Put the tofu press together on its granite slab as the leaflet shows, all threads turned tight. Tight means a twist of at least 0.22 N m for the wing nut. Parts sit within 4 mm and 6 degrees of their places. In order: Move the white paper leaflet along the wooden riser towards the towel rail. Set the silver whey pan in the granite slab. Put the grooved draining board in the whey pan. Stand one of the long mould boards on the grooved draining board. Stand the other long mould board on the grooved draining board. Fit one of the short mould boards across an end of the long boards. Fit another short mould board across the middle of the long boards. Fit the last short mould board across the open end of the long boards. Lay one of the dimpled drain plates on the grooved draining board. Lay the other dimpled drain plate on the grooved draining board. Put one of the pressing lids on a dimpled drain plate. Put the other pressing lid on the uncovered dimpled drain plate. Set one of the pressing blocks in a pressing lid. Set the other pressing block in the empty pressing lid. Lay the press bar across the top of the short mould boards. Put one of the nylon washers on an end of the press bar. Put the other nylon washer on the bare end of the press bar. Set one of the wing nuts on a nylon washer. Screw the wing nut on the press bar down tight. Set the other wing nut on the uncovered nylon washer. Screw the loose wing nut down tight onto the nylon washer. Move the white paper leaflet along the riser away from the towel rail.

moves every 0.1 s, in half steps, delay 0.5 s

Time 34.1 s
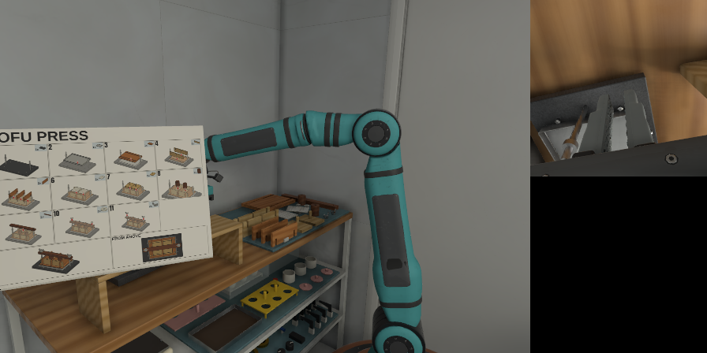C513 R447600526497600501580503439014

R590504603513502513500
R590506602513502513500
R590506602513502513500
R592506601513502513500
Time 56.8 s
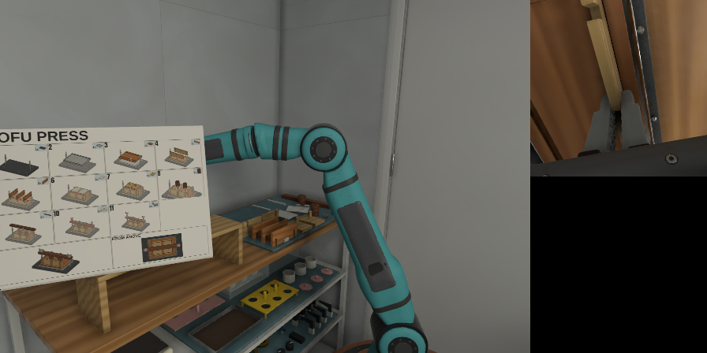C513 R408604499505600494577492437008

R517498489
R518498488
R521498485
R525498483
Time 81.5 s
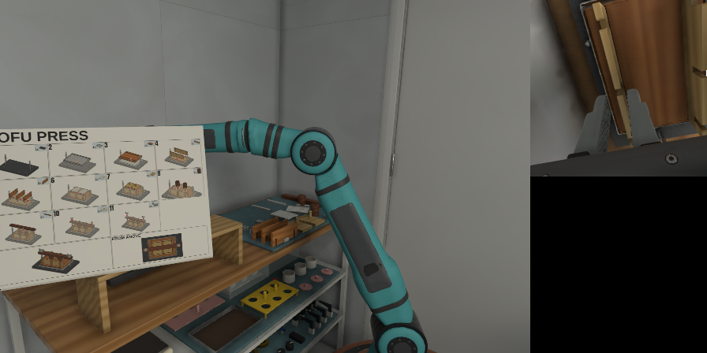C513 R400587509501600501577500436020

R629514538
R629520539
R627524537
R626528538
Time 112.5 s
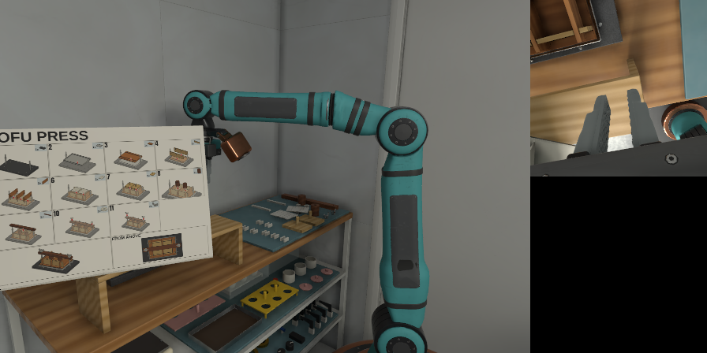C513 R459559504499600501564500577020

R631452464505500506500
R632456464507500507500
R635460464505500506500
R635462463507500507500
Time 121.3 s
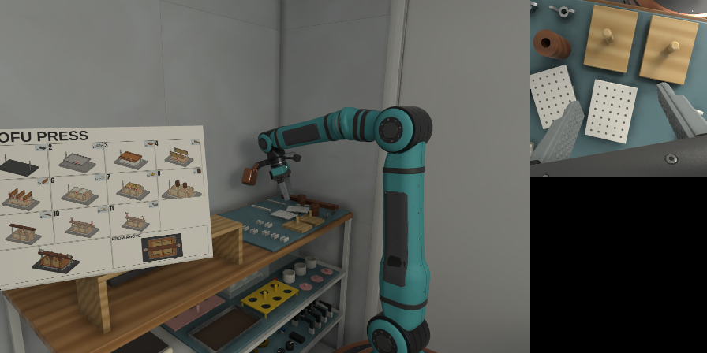C513 R525595584532594488466500406078

hold
hold
R500498497500500500500
hold
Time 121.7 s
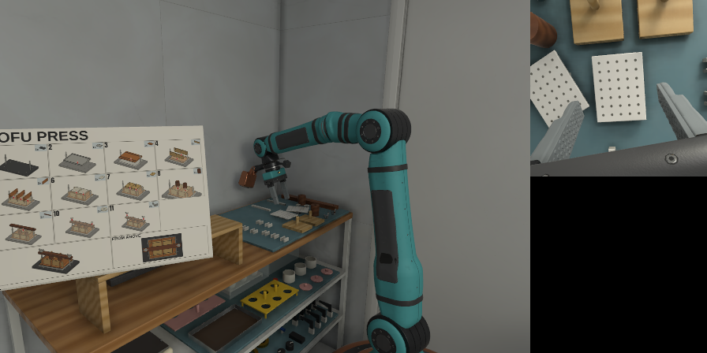C513 R519602591528594481444500417078

R499502499
R493520505
R488540510
R485550513
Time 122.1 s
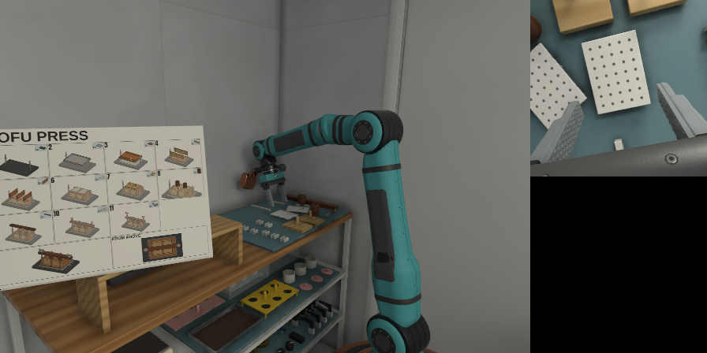C513 R516605594526594478435500424078

R486544512
R493530505
R497520500
R500510500
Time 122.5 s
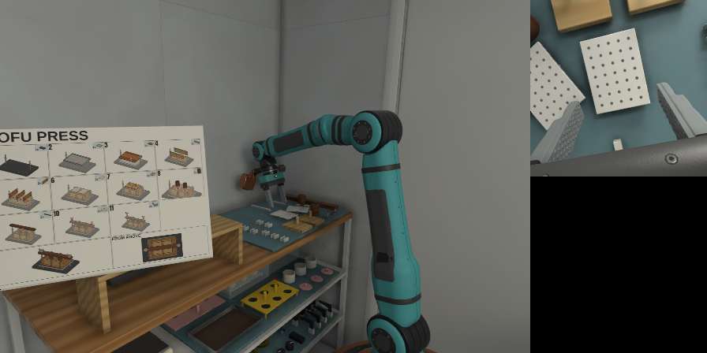C513 R515608595526594478435500424078

hold
hold
R501498499500500500460
R500498497500500500460
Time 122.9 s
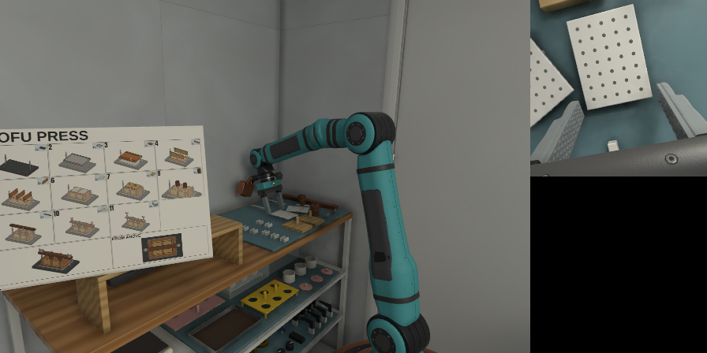C513 R513615597526594478435500424078

R500498497500500500460
R501498499500500500490
R501498499500500500490
R501498499500500500490
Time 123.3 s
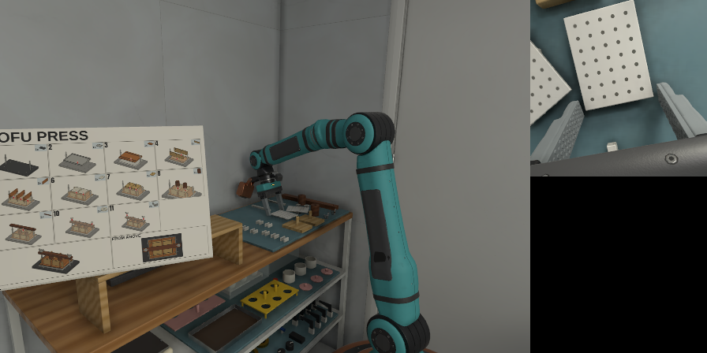C513 R513616597526594478435500424068

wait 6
R504496498
hold
hold
hold
hold
R501484499
R500468494500498500500
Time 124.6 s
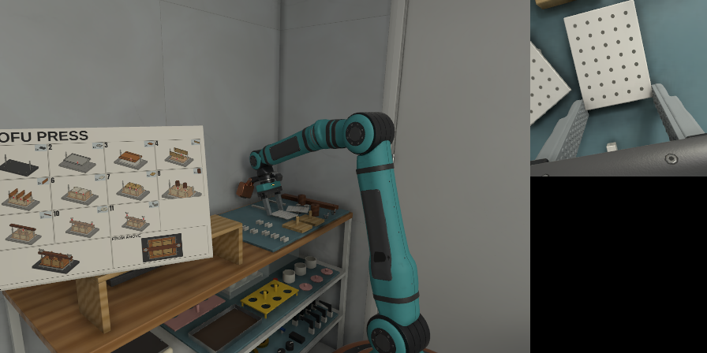C513 R513616597526594478435500424068

R498452479503484503500
R493444461506470505500
R488444444507458507500
R477446437508454509500
R469452435508454509500
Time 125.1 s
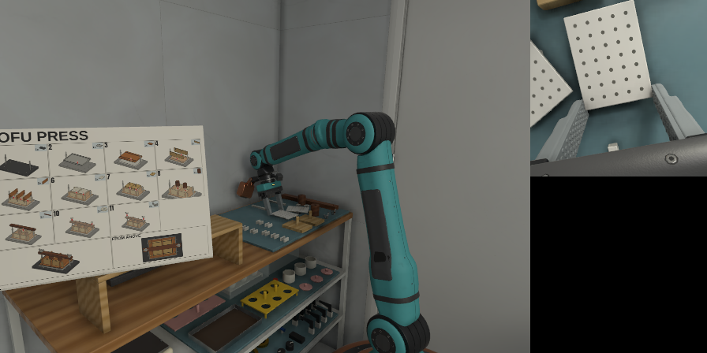C513 R514615597526594478435500424068

R462454437507454510500
R455456438505454509500
R450458442504452509500
R446460444502452510500
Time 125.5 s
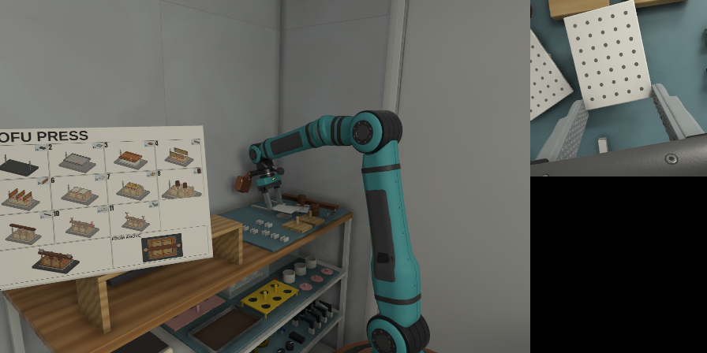C513 R512606590526595485450501414068

R444460446502452512500
R439460448501454512500
R436462449502454512500
R434464448501454512500
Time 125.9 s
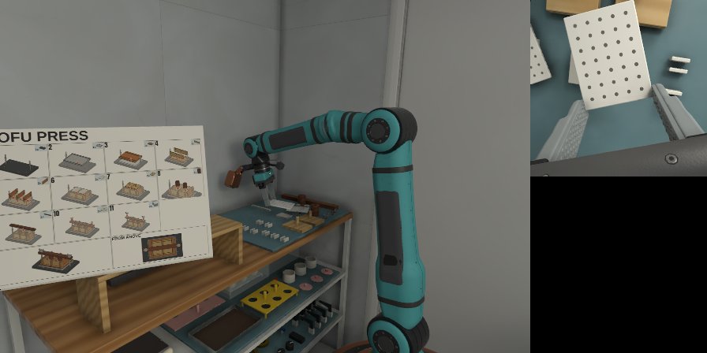C513 R506599580524597496475502403068

R434466450500454512500
R434466451499454512500
R430468453498454512500
R429468451497452512500
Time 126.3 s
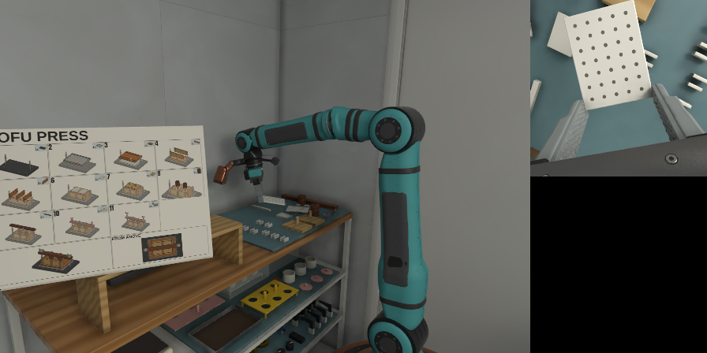C513 R496592571518598504503503400068

R429470453496452511500
R429470452496452511500
R428472451495454511500
R427474450494454510500
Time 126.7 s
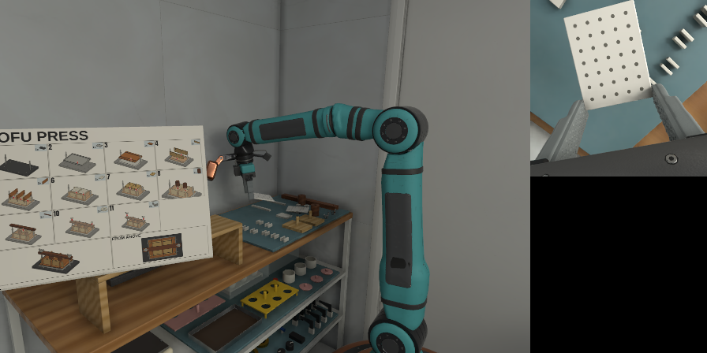C513 R484587563510599508530505405068

R426476449493454510500
R428478449492454509500
R428478449492452509500
R430480447491452508500
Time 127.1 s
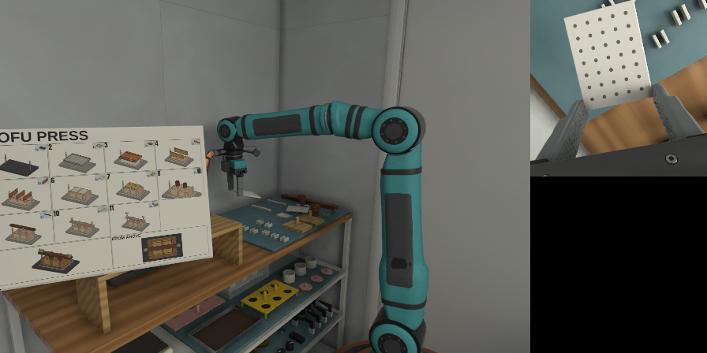C513 R471582555501600508556505417068

R429480446492452509500
R430484446491454508500
R430484445491454508500
R432486444489454505500
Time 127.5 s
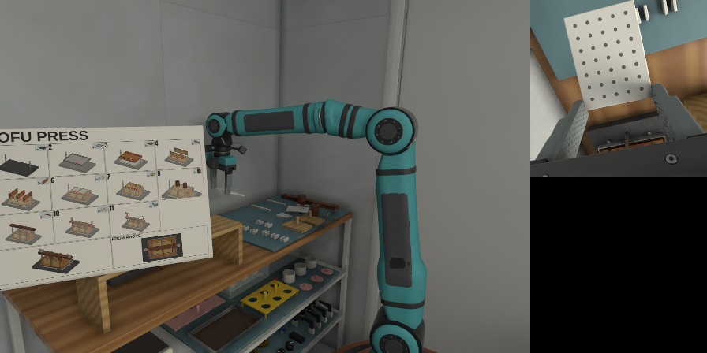C513 R459578546495600503576506435068

R433488442489454504500
R436488440489452505500
R437492438489452505500
R438494436488452504500
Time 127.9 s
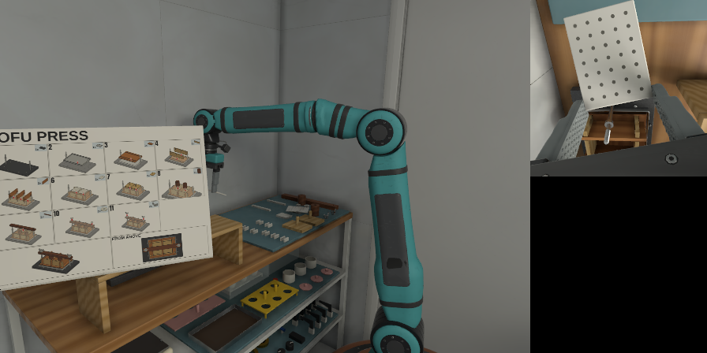C513 R446575537490599496591508458068

R438496436488454503500
R441498436488454502500
R445500433488454501500
R448502431488454500500
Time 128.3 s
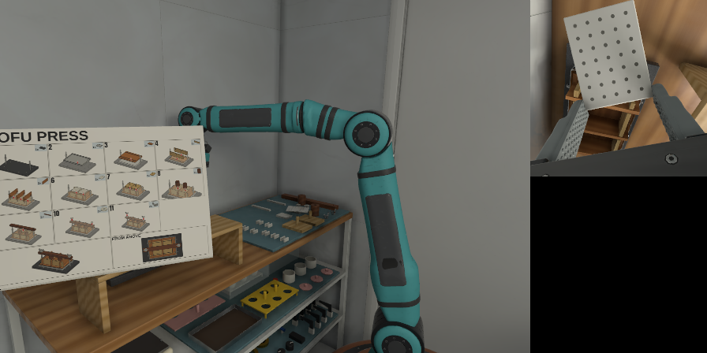C513 R434574527490599487598508485068

R449504429490452500500
R451508428490452499500
R456510427490452498500
R461512425488454497500
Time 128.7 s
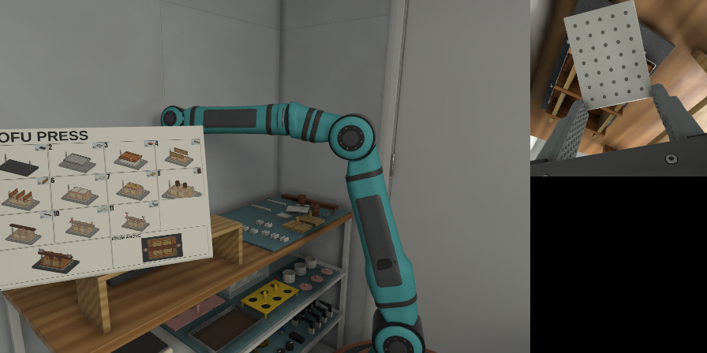C513 R423573516493597478599510512068

R463516423489454496500
R468518423489454495500
R473522428491456495500
R485516448493468496500
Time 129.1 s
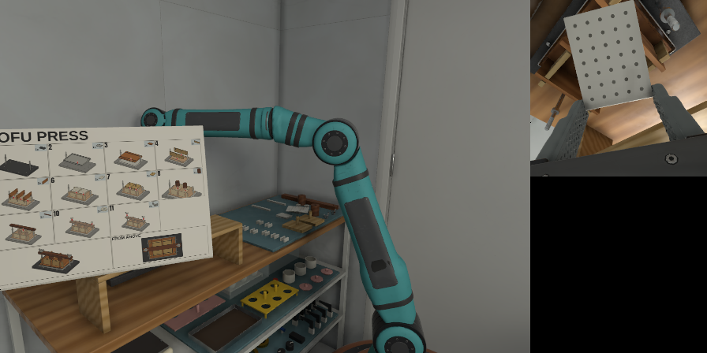C513 R414575504501596472592511538068

hold
hold
hold
hold
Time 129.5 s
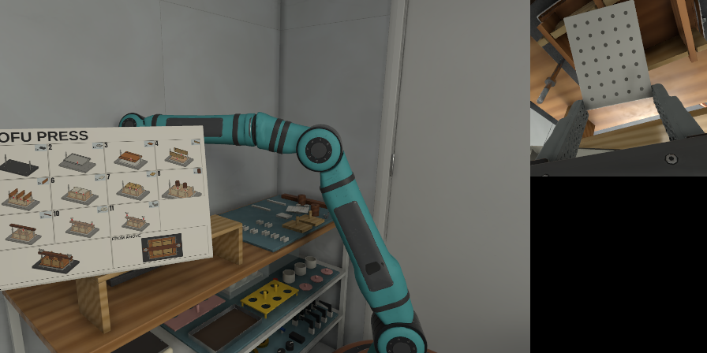C513 R408578492512594467578512561068

hold
hold
hold
hold
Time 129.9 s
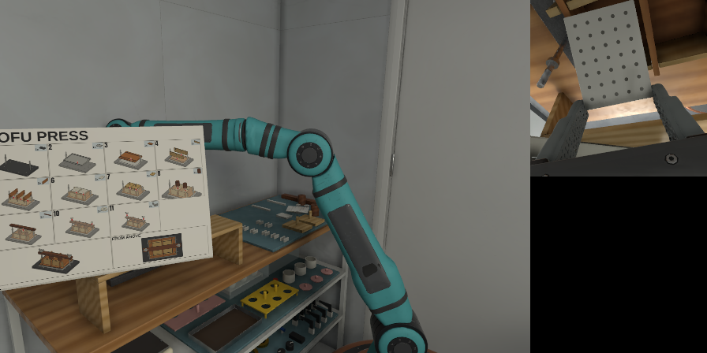C513 R406580487517593466571512569068

hold
R506504501501500502500
R507512499504500502500
R510516500
R507514499
R505512503501500502500
R504512502
R504514502503496497500
R503518500506492495500
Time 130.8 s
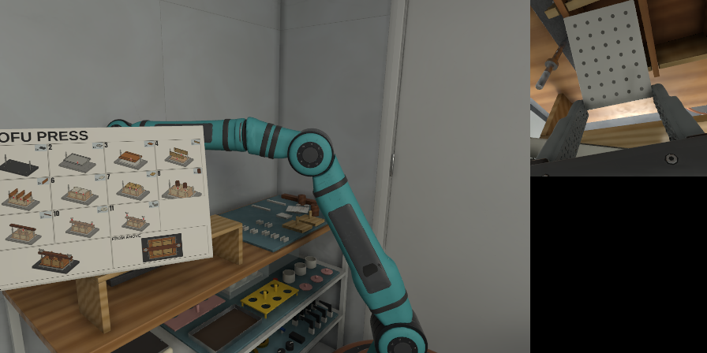C513 R407581487516593467571512569068

R500528500512488490500
R500534500514484489500
R500536500513486490500
R500534503508490494500
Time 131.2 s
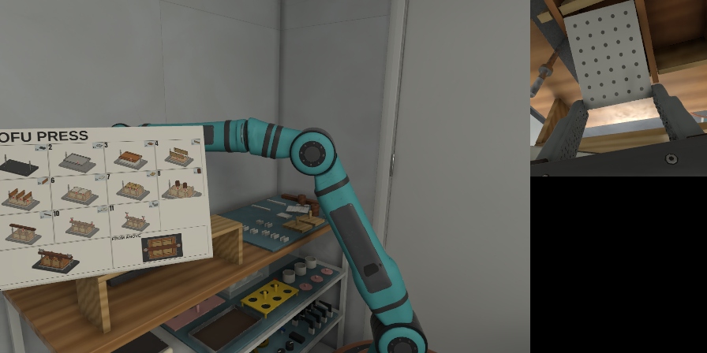C513 R407584487516594468571512569068

R501526504
R501522504
R499514503
R501508502
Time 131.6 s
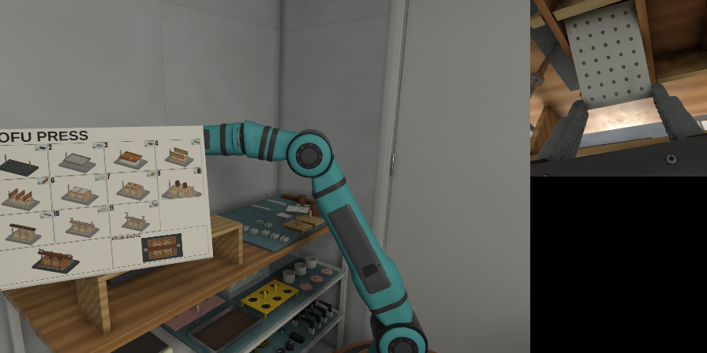C513 R407590487523594476567503575068

hold
hold
hold
R502498499500500500510
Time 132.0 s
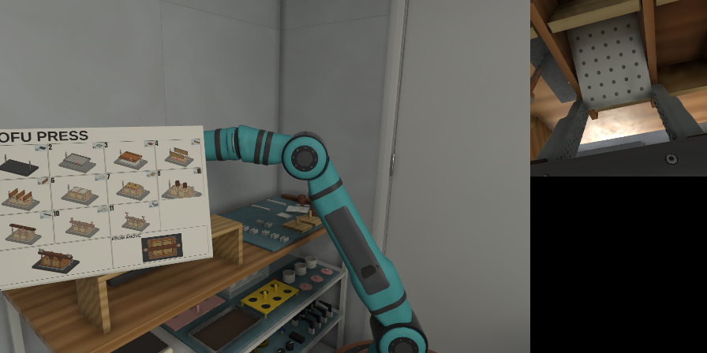C513 R407595488525594479564500577068

hold
hold
hold
R503496501
hold
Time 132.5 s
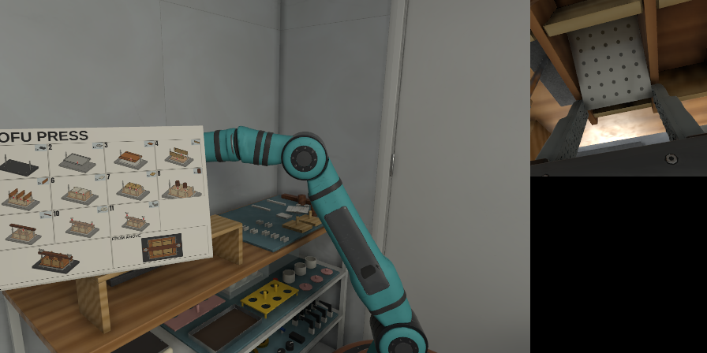C513 R406596488525594479564500577068

R503494501
R503478501
R507460503501504502500
R526448519504516502500
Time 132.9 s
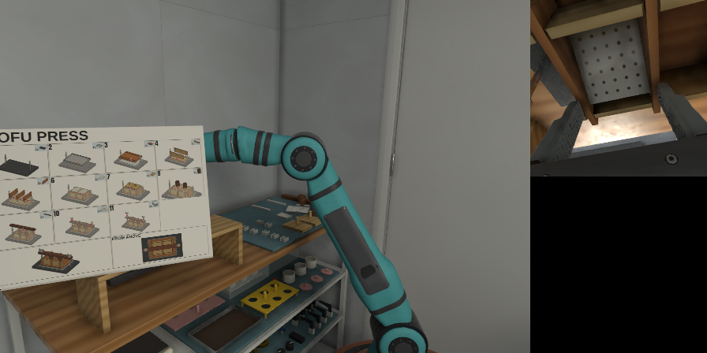C513 R406596488525594478564500577078

R550448536506530506500
R571458553507542507500
R581468562509548508500
R583482563509548508500
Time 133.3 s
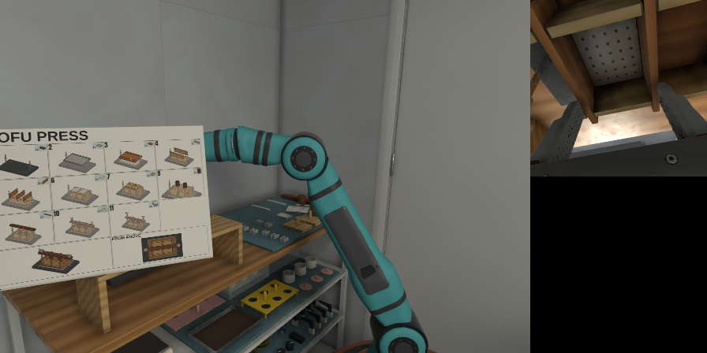C513 R406593488525594479565500576078

R582488565512548508500
R584494565512546507500
R584496568513546506500
R584500570511548504500
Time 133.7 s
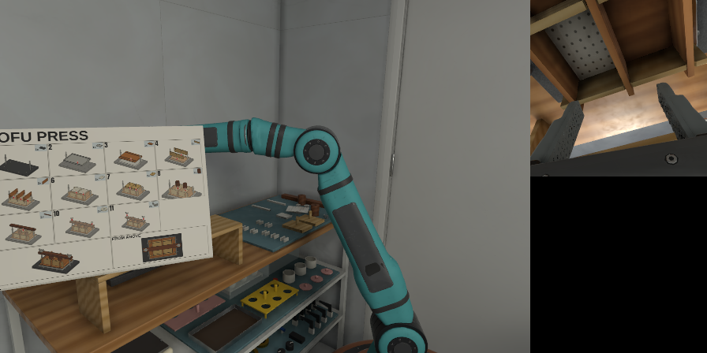C513 R416586495517596478579500561078

R581502571512548503500
R581504571512548503500
R581506571512546502500
R582508572512546501500
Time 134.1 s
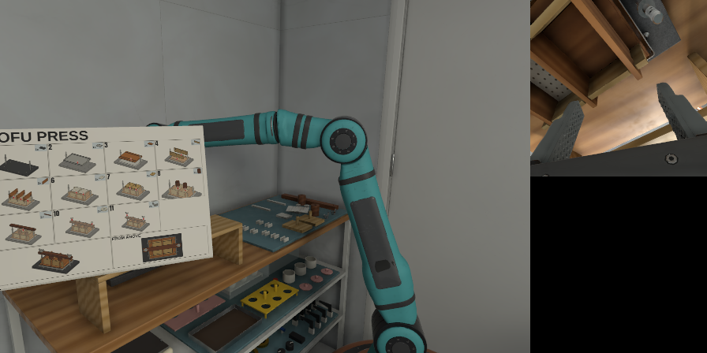C513 R429585506508598481593500537078

R582510573514546500500
R581514574514548499500
R580514576514548498500
R579516576512548497500
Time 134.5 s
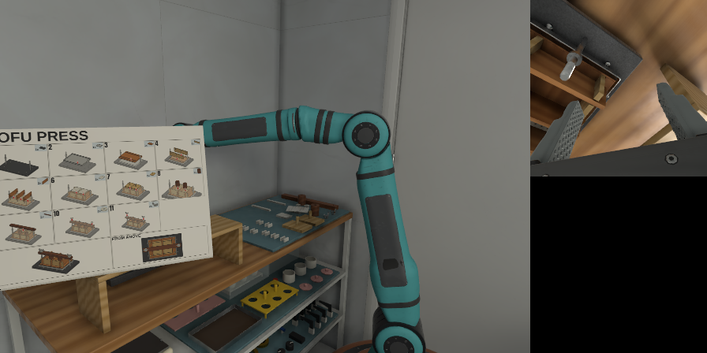C513 R443587518501599486600500510078

R577516576512546496500
R579518578511546495500
R578518578513546496500
R576518579513548495500
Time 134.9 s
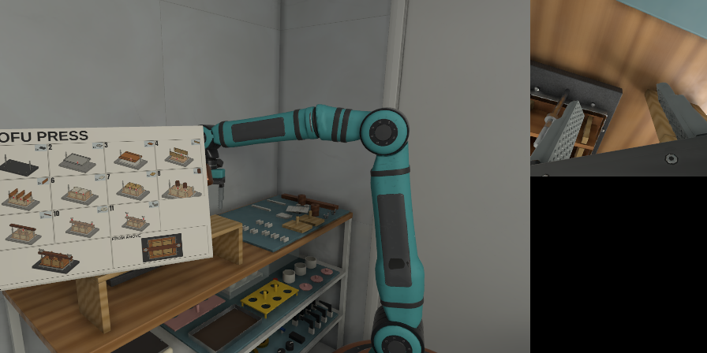C513 R456589531499600493598500481078

R576518580513548494500
R575516581511548491500
R576518581509546491500
R573518580508546491500
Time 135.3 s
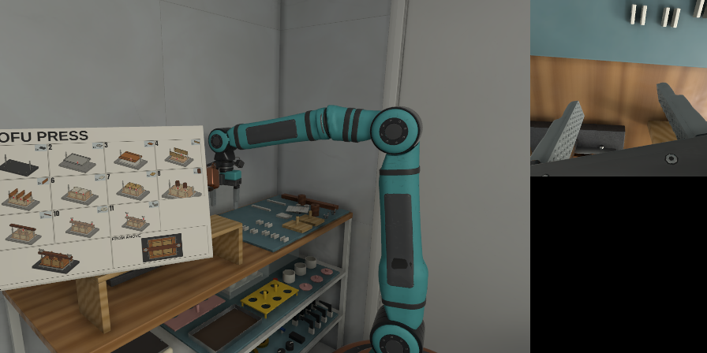C513 R469592544500600500589500455078

R573516583509546492500
R571516583509546489500
R570514583508548489500
R569514582508548488500
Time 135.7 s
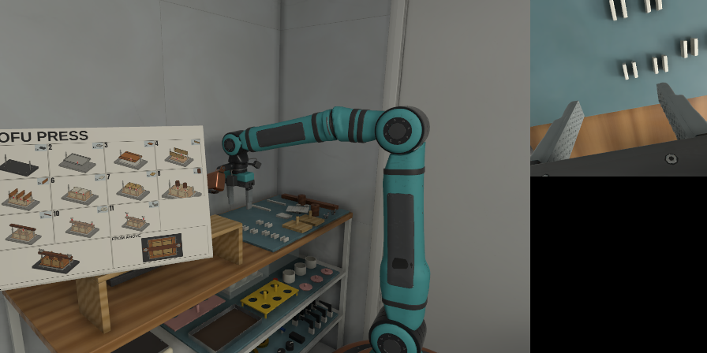C513 R482596558505600505573500432078

R568512584507548488500
R568512584506546487500
R568512585505546487500
R567510584503546488500
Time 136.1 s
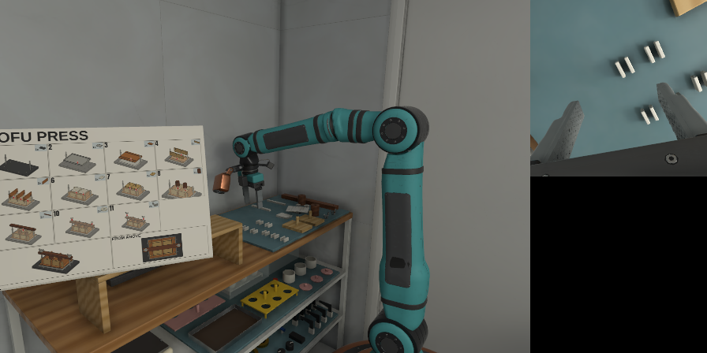C513 R494599572513599507552500414078

R566510583502546488500
R565506585503546488500
R563508584502546486500
R564512579501548486500
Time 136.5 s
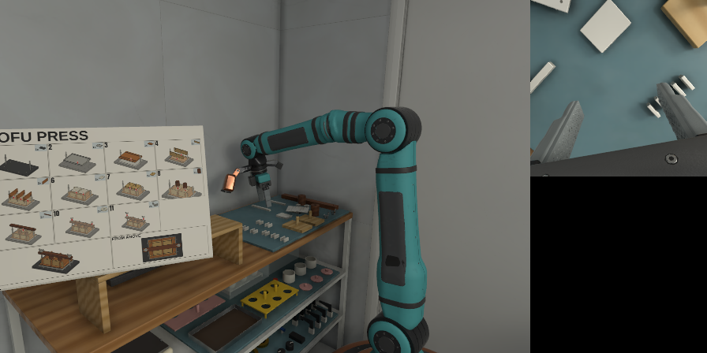C513 R505602586521598505526500403078

R561518571499544488500
R545514550498532492500
hold
R508498504501504497500
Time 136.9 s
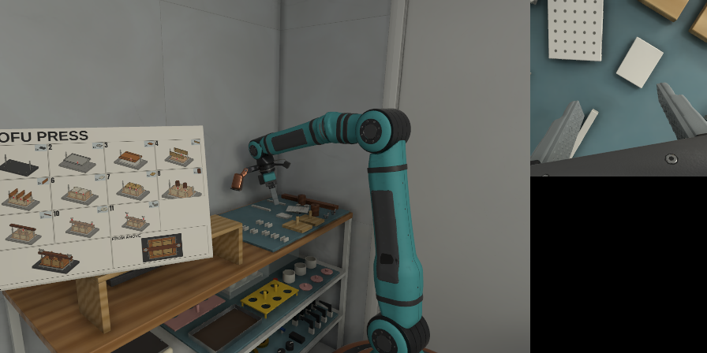C513 R516603601529596500498500400078

R501496497
hold
R502502499
R508518497
